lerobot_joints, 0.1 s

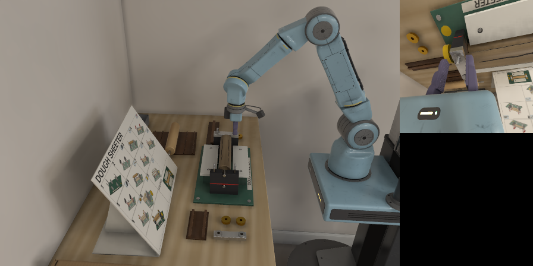R joints -4 22 -10 115 -8 50 -22, 494 -29 127, -1 -1 -100, 0 100 -1, 34. Torso joints 517. Base. Camera 521 1126 783, 8 -86 -50, -100 -9 -1
{"j1.pos": -4.1, "j2.pos": 22.1, "j3.pos": -9.8, "j4.pos": 115.2, "j5.pos": -8.4, "j6.pos": 50.4, "j7.pos": -21.7, "grip.pos": 47, "t1.pos": 517.4, "forward.pos": 0.0, "left.pos": 0.0, "turn_left.pos": 0.0}

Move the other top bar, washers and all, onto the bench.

{"j1.pos": -3.9, "j2.pos": 23.6, "j3.pos": -9.5, "j4.pos": 116.2, "j5.pos": -7.2, "j6.pos": 47.5, "j7.pos": -21.1, "grip.pos": 47, "t1.pos": 517.5, "forward.pos": 0.0, "left.pos": 0.0, "turn_left.pos": 0.0}
